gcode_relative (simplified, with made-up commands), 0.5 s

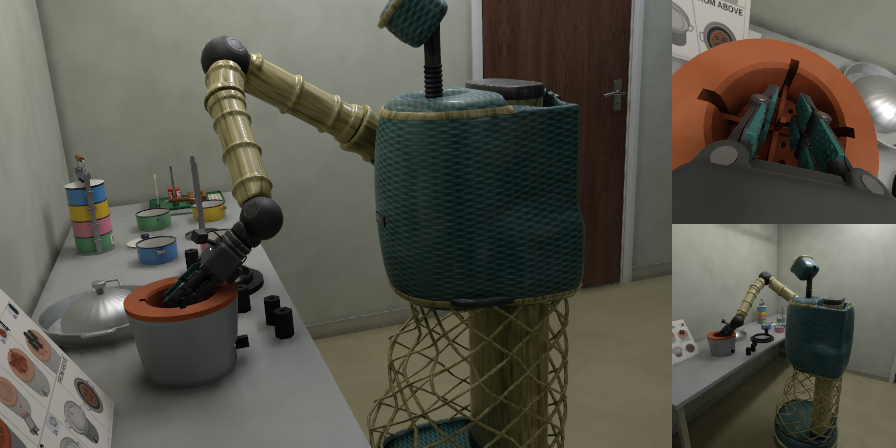R 694 198 147, 78 -1 -62, -1 -100 0, 26. Base. Camera 686 1503 639, -23 -93 -27, -96 26 -8

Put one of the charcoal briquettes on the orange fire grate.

G91 G1 X-2.4 Y0.5 Z51.6
